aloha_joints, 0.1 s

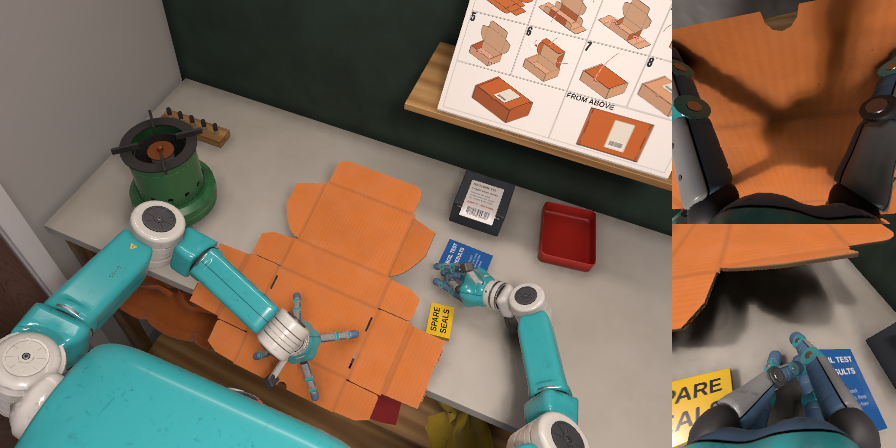R joints 53 43 -50 57 129 -52 39, 620 -192 896, 29 84 -47, 76 -50 -42, 0, tips 0 20 113, 18 0 131, 0 24 131, -14 0 130. L joints 79 22 -91 110 51 -82 54, 379 15 843, 37 -2 -93, -51 83 -22, 126, tips 0 105 99, 103 0 101, 0 -104 100, -104 0 100. Torso joints 454. Base. Camera -75 -228 1945, 56 23 -80, 39 -92 1
[1.377, 0.385, -1.591, 1.928, 0.898, -1.424, 0.942, 1.00, 0.000, 0.105, 0.099, 0.103, 0.000, 0.101, 0.000, -0.104, 0.100, -0.104, 0.000, 0.100, 0.920, 0.744, -0.874, 0.995, 2.246, -0.911, 0.681, 0.00, 0.000, 0.020, 0.113, 0.018, 0.000, 0.131, 0.000, 0.024, 0.131, -0.014, 0.000, 0.130, 0.454, 0.000, 0.000, 0.000]

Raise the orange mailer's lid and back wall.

[1.374, 0.382, -1.612, 1.946, 0.833, -1.433, 0.971, 1.00, 0.000, 0.105, 0.099, 0.106, 0.000, 0.098, 0.000, -0.106, 0.097, -0.107, 0.000, 0.097, 0.921, 0.742, -0.874, 0.992, 2.246, -0.912, 0.680, 0.00, 0.000, 0.022, 0.110, 0.018, 0.000, 0.130, 0.000, 0.021, 0.130, -0.018, 0.000, 0.131, 0.454, 0.000, 0.000, 0.000]
